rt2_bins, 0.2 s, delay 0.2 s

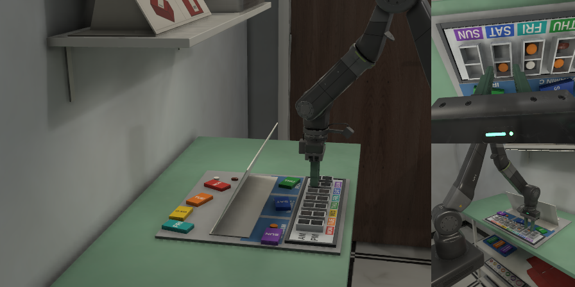R 483 -162 45, 0 0 -100, 0 100 0, 33. Base. Camera 350 1448 645, 24 -93 -29, -97 -24 -3

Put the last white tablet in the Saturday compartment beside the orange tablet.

0 128 128 135 128 129 128 196 128 128 128
